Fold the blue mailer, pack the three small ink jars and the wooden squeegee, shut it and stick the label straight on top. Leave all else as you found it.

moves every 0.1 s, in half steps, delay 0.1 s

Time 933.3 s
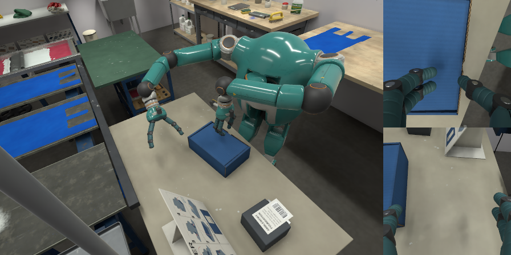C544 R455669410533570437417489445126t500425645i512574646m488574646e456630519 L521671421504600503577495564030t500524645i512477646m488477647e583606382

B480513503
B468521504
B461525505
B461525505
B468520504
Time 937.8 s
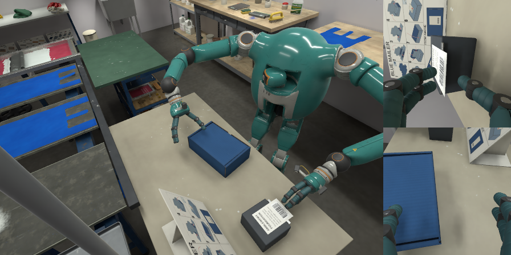C544 R481669415534570437418489443126t500425645i512574646m488574646e480630525 L564685335418534455530594516030t500524645i512477646m488477647e678635380

L478506489
L487500492
L496500499
hold
hold
Lt500496500i500504500m500505500
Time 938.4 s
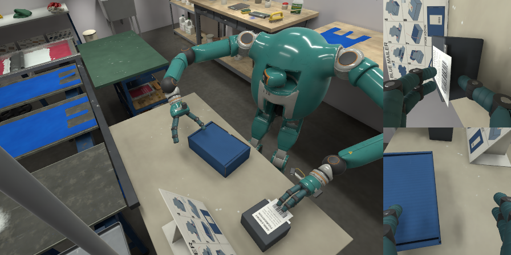C544 R482669415534570438418489443126t500425645i512574646m488574646e480630525 L561686334418534454530594516030t500524645i512477646m488477647e675636379

Lt500495500i500505500
Lm500506500
Lt500495500i500505500m500506500
Lt500495500i500505500m500506500
Lt500495500i500505500m500506500
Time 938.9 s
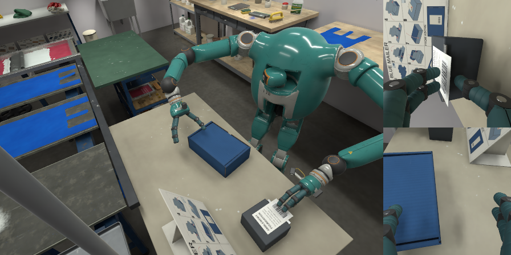C544 R482669415534570438418489443126t500425645i512574646m488574646e480630525 L561686334418534454530594516016t500517645i512484647m488485647e675636379

Lt500495500i500505500m500506500
Lt500495500i500505500m500506500
Lt500495500i500505500m500506500
Lt500495500i500505500m500506500
Lt500495500i500505500m500501499
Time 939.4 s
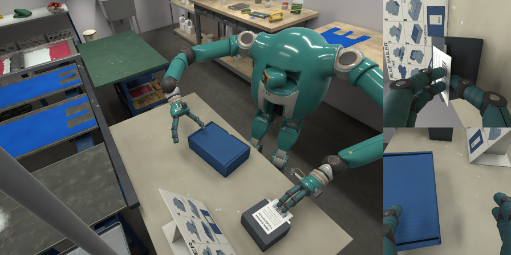C544 R482669415534570438418489443126t500425645i512574646m488574646e480630525 L561686334418534454530594516002t500510645i512491647m488492647e675636379

Lt500495500i500505500
Lt500497499i500502499m500505498
Lt500493496i500506497m500509497
Lt500489494i500510495m500513496
Lt500488493
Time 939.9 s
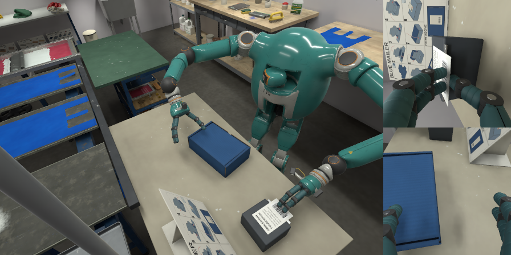C544 R482669415534570438418489443126t500425645i512574646m488574646e480630525 L561686334418534454530594516000t500508645i512493646m488493647e675636379

Lt500488494
L500502500502500500500m500511495
hold
L500502500
hold
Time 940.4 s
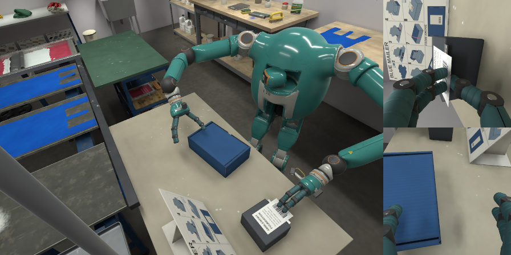C544 R482669415534570438418490443126t500425645i512574646m488574646e480630525 L561685334418534454530594516000t500508645i512494646m488494647e675636379

L500500500
L498486498
L498470498
L496462497
L494460497
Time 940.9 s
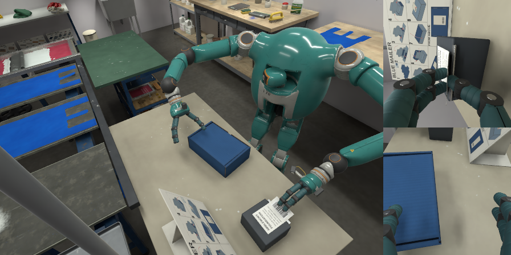C544 R482669415534570438418490443126t500425645i512574646m488574646e480630525 L560680333418534455530594517000t500507644i512494646m488495646e674632378

L489458495
L487456494
L489454493
L491452495
L491452495
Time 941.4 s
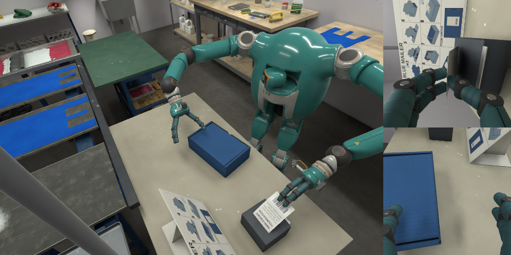C544 R482669415534570438418489443126t500425645i512574646m488574646e480630525 L557668332418534455530594517000t500507644i512494646m488495646e673622377

L494456497
L496474499
hold
hold
hold
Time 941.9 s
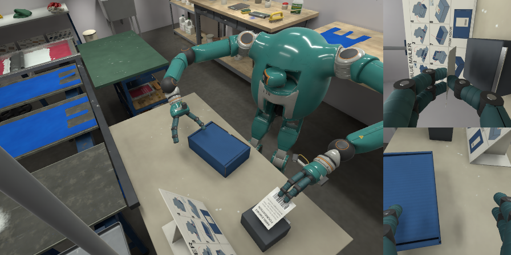C544 R482669415534570438418490443126t500425645i512574646m488574646e480630525 L556662331418534455530594517000t500507644i512494646m488495646e672617377

R503496508503484510500t500505500i500495500m500495500 L487500528500498500500e492492499
R506494513504468518500t500513500i500487500m500487500 L473500560500496500500
R508492517507460521500i500488500 L459498588500494498500
R510494519507456525500t500510500i500489500m500489500 L451504605502494498500
R510490519507454527500t500507500i500489500m500489500 L448502613502494498500e436504492
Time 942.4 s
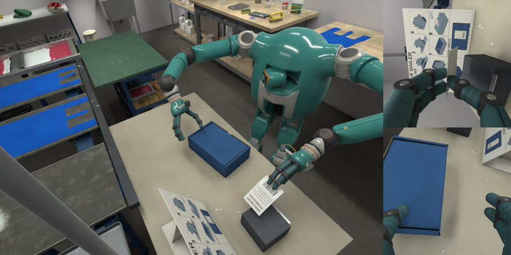C544 R483668419538578451441481422105t500438646i512561647m488561647e480628520 L548662349420535452530594518000t500507644i512494646m488495646e665617376

R511492521509454527500t500505500i500488500m500488500 L446500618502492498500e421504494
R511492521507454525500t500505500i500489500m500488500 L447500620502492498500e409512497
R511490521507454525500t500506500i500488500m500488500 L447500620502492498500e398518505
R513492521509454527500t500507500i500488500m500488500 L446502618502492498500e387520514
R512490519507454527500t500508500i500488500m500488500 L444500618502492498500e380518525
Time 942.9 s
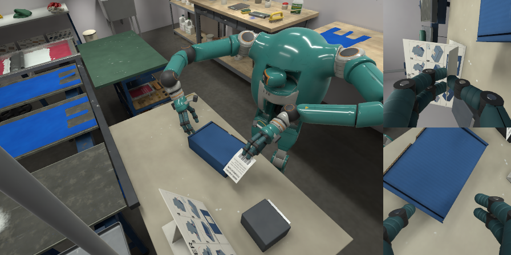C544 R486665425534590474486477404079t500447646i512543647m488543647e481622514 L533662382424538447530593522000t500507644i512494646m488495646e639620376

R512494519507452525500t500509500i500488500m500488500 L446502618502494498500e376518536
R513492521507452525500t500509500i500488500m500488500 L446502618502494498500e377518548
R513492521509454527500t500509500i500489500m500489500 L448502613502492498500e381518561
R513490521507456527500t500509500i500495500m500495500 L451498607502492498500e394514568
R515494522507454525500t500511500i500496500m500496500 L463500587e419512561
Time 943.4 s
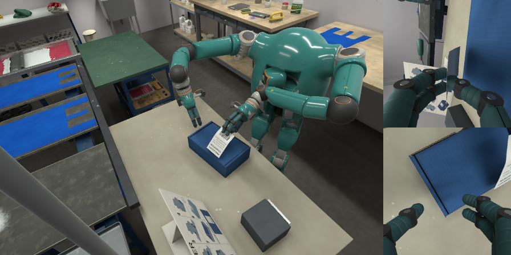C544 R488663431519598491530485406053t500459646i512528647m488528647e482618511 L519663410428540443531592525000t500507644i512494646m488495646e612624386

R513494523507454525500t500512500 L474502564500496498500e443510547
R510492517507460523500t500501500i500498500m500498500 L486500532500498500500
R510496513506468517500t500506498i500493498m500494498 L495500511
R507498507503482510500t500502500i500499500m500499500
Rt500510498i500495499m500495499
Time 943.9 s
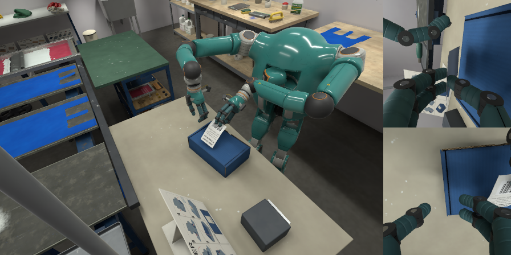C544 R491662436500600500564500423036t500470645i512523646m488523646e482614511 L514663422430541441531591526000t500507644i512494646m488495646e598626397

Rt500502501i500503501m500502501
Rt500503500i500499500m500499500
Rt500499501i500503501m500503501 L500504500
Ri500502500 L504520501497502504500
Rm500502500 L509536505493502509500
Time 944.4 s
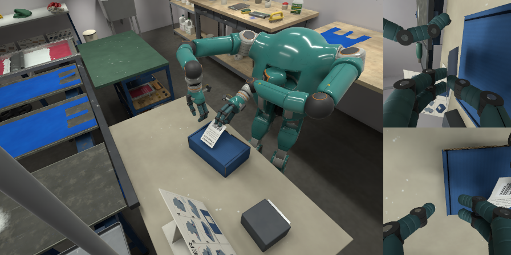C544 R491662436500600500564500423033t500474645i512524647m488524647e482614511 L514664422430540441531592526000t500507644i512494646m488495646e599627397

L509538509500502500500
L507534507509502489500e500508500
L507530505514500482500
R501502496 L506528503516500480500
R509514475501500496500 L504524503517500478500
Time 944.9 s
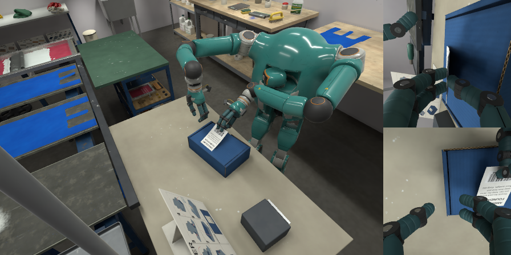C544 R491662436500600500564500423035t500473646i512525646m488525646e482614510 L517674424433550445539587531000t500507644i512494646m488495646e599632397

R518532451505500491500 L502522502517500478500
R522544435507502489500 L502514502512500486500
R525546428505502489500
R529544444503502492500e525518442
R532540464 L500498500
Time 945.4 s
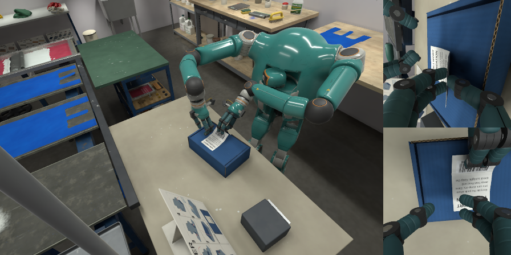C544 R498673420510599505563498422035t500473646i512525646m488525646e488621493 L517678424439561450547579539000t500507644i512494646m488495646e600632396

R533538476
R532538482
R519524490
Lt500491496m500511495
hold
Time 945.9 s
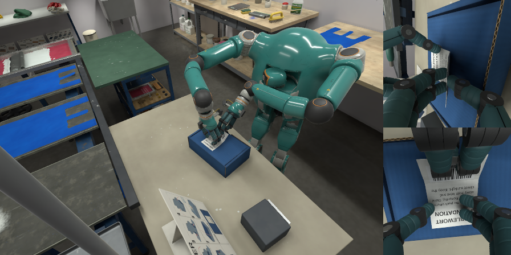C544 R504680416510599505563498422035t500473646i512525646m488525646e491624489 L517677424439561450547579539000t500507644i512494646m488495646e600632396

hold
hold
hold
R500498500
hold
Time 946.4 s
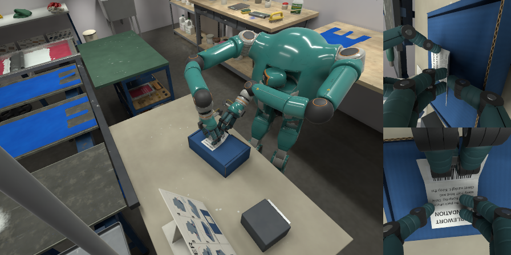C544 R504680416510599504563497422035t500473646i512525646m488525646e491624489 L517677424439561450547579539000t500507645i512494646m488495646e600632396

hold
hold
R501500496
R507502489
R511506489
R505510495
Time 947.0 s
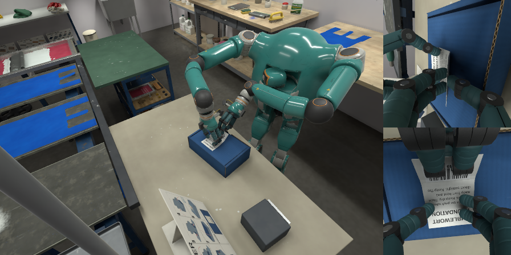C544 R505680415510599504563497422035t500473646i512525646m488525646e492624487 L517677424439561450547579539000t500507645i512494646m488495646e600632396

R500514500 L500500500
R500514500
hold
hold
hold
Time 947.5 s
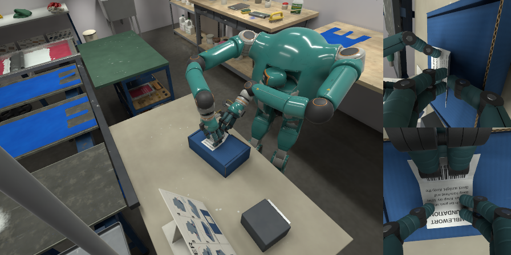C544 R505681415509599505563498422035t500473645i512525646m488525646e492625487 L517678424439561450547579539000t500507645i512494646m488495646e600632396

hold
hold
hold
Rm500501501
Rt500501501
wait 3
Rm500502500 Lt500495498i500504498m500506498
Lt500501500i500501500m500501500
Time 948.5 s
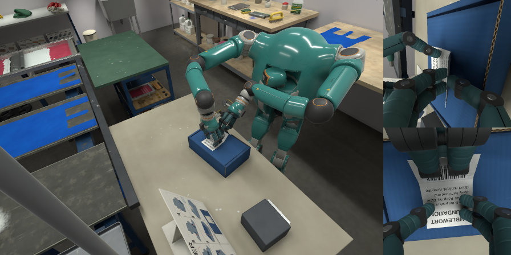C544 R505680415509599505563498422035t500473646i512525646m488525647e492625487 L517677424439561450547579539000t500507645i512494646m488495646e600632396

Lt500502500i500498500m500499500
Lt500503500i500497500m500497500
Lt500503500i500495500m500496500
Lt500508500i500491500m500490500
L500500500t500511500i500491501m500490500
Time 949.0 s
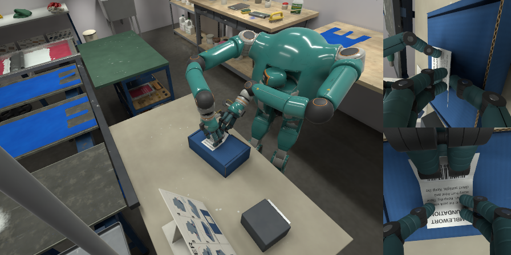C544 R505681415509599505563498422035t500474646i512525646m488526647e492625487 L517677424439561450547579539002t500511645i512492646m488493647e600632396

Lt500511500
Lt500508500m500495500
Li500498500
Rm500500501
Rt500499500 Lt500500499
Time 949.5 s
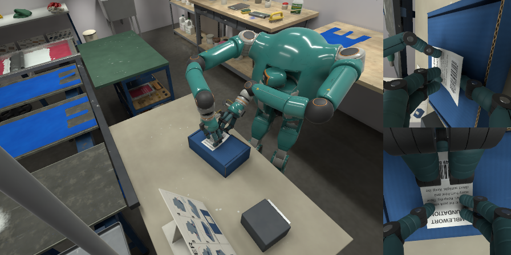C544 R505681415509599505563498422035t500474646i512525646m488526646e492624487 L517677424439561450547579539024t500524646i512483647m488482647e600632396

L502498502t500499499
R500512500 L504498501t500498499
Rt500501500 L509498507t500497500
L516498512t500497500
L522498517t500497500e498494500
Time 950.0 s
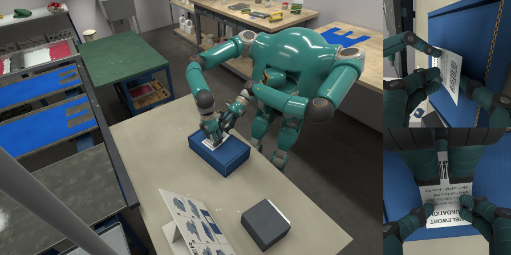C544 R506681414509599504563498422035t500473645i512525646m488525647e492625487 L518677424438561450547579539024t500523645i512482647m488482647e600632396

R498512502m500502500 L525498519
L523498519t500498500
L518500516
R498514502t500498501 L520496516
Rt500497501 L525488519
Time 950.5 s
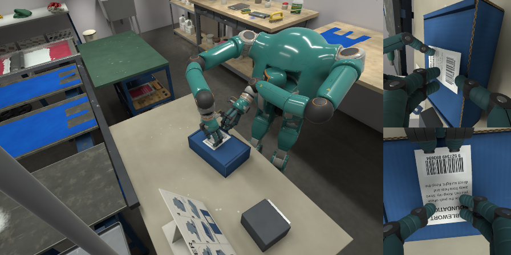C544 R506681414509599504563497422033t500475645i512525646m488526646e492625487 L524677429438561450547579539020t500519645i512482647m488482647e600632396

L527482521
L525480521500500498500
Rt500496501 L521484507500502496500e501484496
L516488486497508494500
Rt500495502m500501501 L521484459497516488500
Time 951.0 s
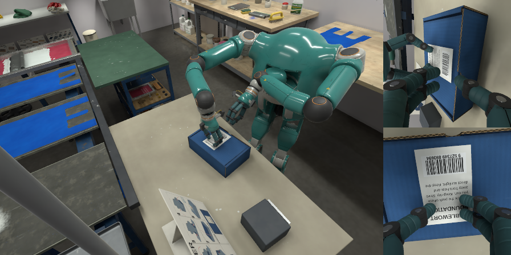C544 R506681414509600504563497422033t500475645i512525646m488526646e492625487 L531672434438562451549579538020t500519646i512482647m488482647e601629395

L532478433494524483500
L540472414491530477500e602442431
Rt500495502m500502501 L546468403489536473500e623430436
Rt500495502 L543468412491534475500e621438453
Rt500494502 L535474429494528481500e597454472
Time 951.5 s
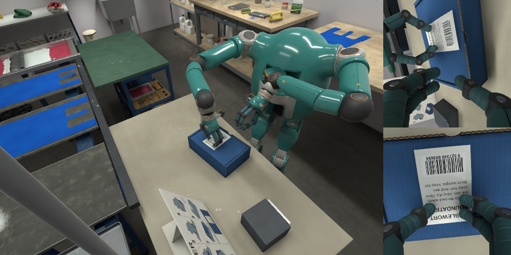C544 R506681414509600504563497422033t500475645i512525646m488525647e492625487 L542665413440570462571569515020t500519646i512482647m488482647e629614379

L522486453496518486500
hold
L498496496
hold
R498514502t500493501
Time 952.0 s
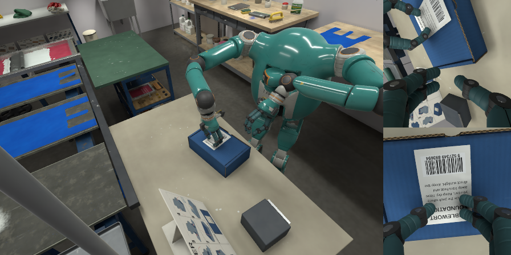C544 R506680414509600504563498422034t500474645i512525646m488525647e492625487 L546662406442574467577563506020t500519646i512482647m488482647e637611377

L500502498
R496514502
R492510501
R488508500t500494502
R486508498
R485510496
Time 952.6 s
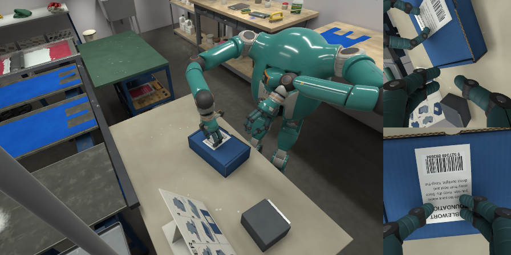C544 R505680414509599504563497422037t500471646i512525646m488526647e492625486 L546662406442574467577563506020t500519646i512482647m488482647e637611377

R487510496m500501500
R490510497t500497501
Rt500498501m500500499
hold
Rt500499500m500499499
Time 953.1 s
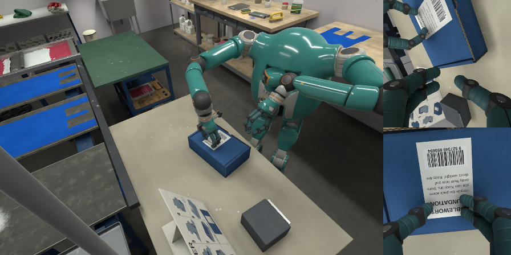C544 R503680413509599505563498422037t500471646i512525646m488526647e493625485 L546662406442574467577563506020t500519646i512482647m488482647e637611377

Rt500499500m500499500
Rt500499500
Rt500500501
R498508500
R502508504498500502500t500501500
R511510507497500504500t500501500
R522510511497500506500
R528510515497500506500
R529510519497500506500t500501500
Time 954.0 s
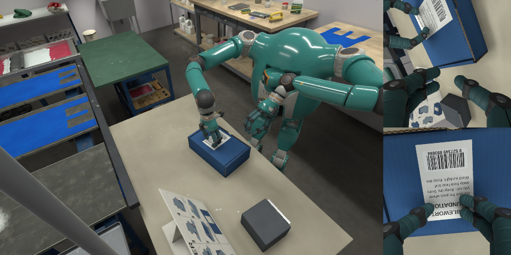C544 R506681414504600503563499422036t500473646i512525646m488526647e491624488 L546662406442574467577563506020t500519646i512482647m488482647e637611377

R527510521497500506500
R527510521
R527510521500500500500
R527512521
R525512521
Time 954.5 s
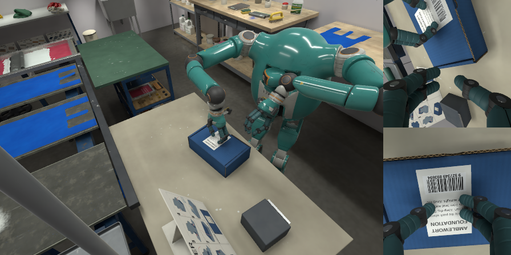C544 R513681419499600500563500423034t500474645i512525646m488526646e489625491 L546662406442574467577563506020t500519646i512482647m488482647e637611377

R525512521
R523512521
R520512518t500498501
R516510514
R509510511m500500501
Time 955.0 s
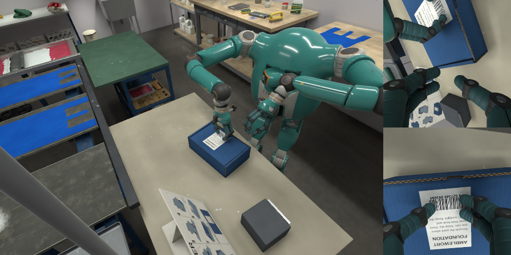C544 R518681424499600500563500423033t500475645i512525646m488525646e488625493 L546662406442574467577563506020t500519646i512482647m488482647e637611377

Rt500497501
hold
hold
R507512509t500488500i500508500m500510500 L513494490t500508500i500492500m500492500
R514512512t500477500i500517500m500521500 L528486480t500517500i500483500m500484500
R516510514t500473499i500516500m500525499 L535482475t500524500i500476500m500476500
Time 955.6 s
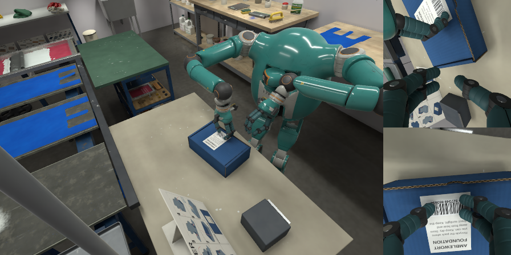C544 R520681425500600499563500423040t500471645i512529647m488527646e488625494 L548661404442574467577563506027t500523646i512479647m488479647e641610377

R514508514t500476499m500523499 L535484473
R511500511t500493500i500505500 L533484476
R507488505t500504501i500503500m500509500 L533484476
R506466503t500509501i500503500m500497501 L533484476
R505452505i500501500m500492501 L530486478
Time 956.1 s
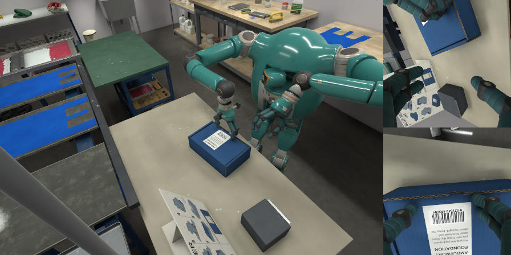C544 R522680427500600500563500422080t500450645i512543647m488553646e487624494 L558656397442574467577563506069t500544646i512458647m488457647e656606376

R501460508m500491501 L519492488
R496476513 Le508490503
R483478528
R474472548 L498500498498500500500
R465464571
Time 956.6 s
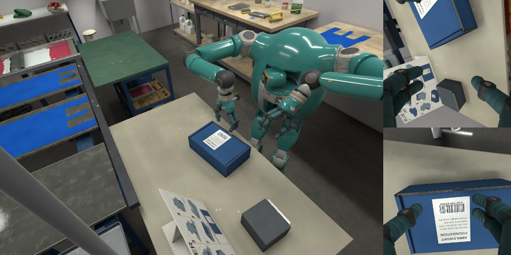C544 R520670433500600500563500422071t500455646i512543647m488544647e485619501 L561654395442574467577563506070t500544646i512457647m488457647e659604377

R455456588
R451452593
R453454589e490462600
R461462573
R473472554
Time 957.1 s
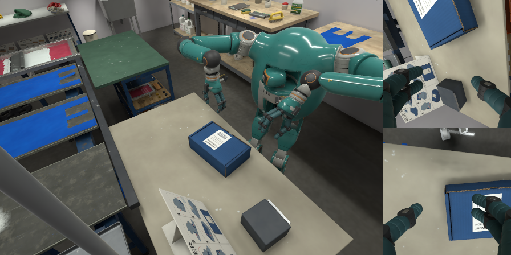C544 R509659454500600500563500422071t500455646i512543647m488543647e480612523 L561654395441574467577564505070t500544646i512457647m488457647e659604377

R485486528
hold
hold
hold
hold
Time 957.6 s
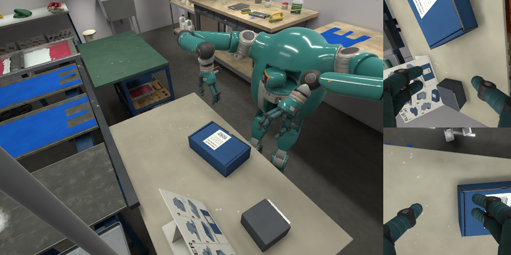C544 R505655461501600500563500422071t500455646i512543647m488543647e481609531 L561655395441574467577563506070t500544646i512457647m488457647e659604377

hold
hold
hold
hold
hold
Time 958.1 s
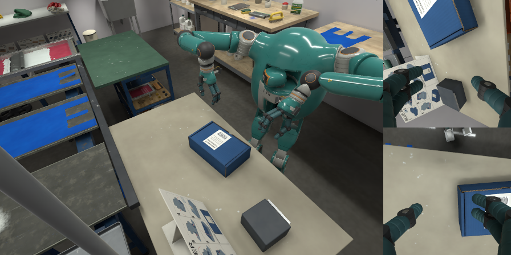C544 R505655461500600500563500422071t500455646i512543647m488543647e481609531 L561654395441574467577564506070t500544646i512457647m488457647e659604377

hold
hold
hold
hold
hold
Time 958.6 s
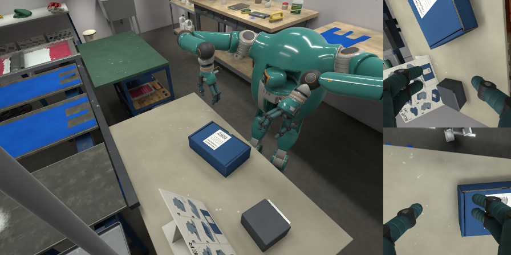C544 R505655461500600500563500422071t500455646i512543647m488543647e481609531 L561654395441574467577564506070t500544646i512457647m488457647e659604377

done
